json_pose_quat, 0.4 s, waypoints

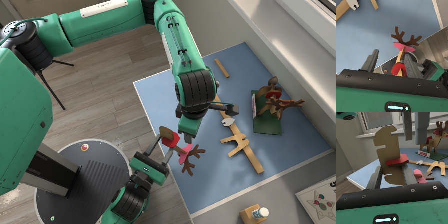R 504 133 127, 26 97 -1, 97 -26 1, 45. L 579 171 179, 1 -2 -100, -12 -99 2, 60. Base. Camera 612 -102 798, -17 45 -88, 96 26 -6
{"right": {"position": [0.504, 0.133, 0.127], "rotation": [0.425, -0.562, -0.434, -0.561], "gripper": 0.045}, "left": {"position": [0.579, 0.171, 0.179], "rotation": [0.012, 0.998, -0.058, 0.006], "gripper": 0.060}, "base": [0.000, 0.000, 0.000]}

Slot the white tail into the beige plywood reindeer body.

{"right": {"position": [0.503, 0.134, 0.128], "gripper": 0.035}, "left": {"position": [0.652, 0.257, 0.124], "rotation": [0.004, 0.986, 0.169, 0.005], "gripper": 0.049}, "base": [0.000, 0.000, -0.001]}
